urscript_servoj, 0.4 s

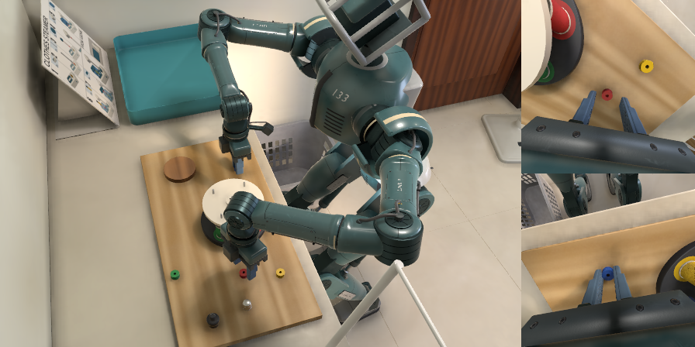R joints 102 19 -101 110 -82 79 -92, 368 -15 35, 0 1 -100, -2 100 1, 19. L joints 116 60 -119 104 -79 82 -120, 447 314 55, 0 0 -100, -35 94 0, 43. Torso joints 261. Base. Camera 602 914 1045, -21 -64 -74, -95 31 0
servoj([1.7827, 0.3342, -1.7651, 1.9223, -1.4234, 1.3802, -1.6030]) # right
rq_move(210) # right
servoj([2.0329, 1.0539, -2.0735, 1.8224, -1.3794, 1.4235, -2.0898]) # left
rq_move(156) # left
set_torso([0.261])
set_base([0.000, 0.000, 0.0000])

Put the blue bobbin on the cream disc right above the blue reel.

servoj([1.8587, 0.2439, -1.6633, 1.7443, -1.2992, 1.4953, -1.6797]) # right
rq_move(224) # right
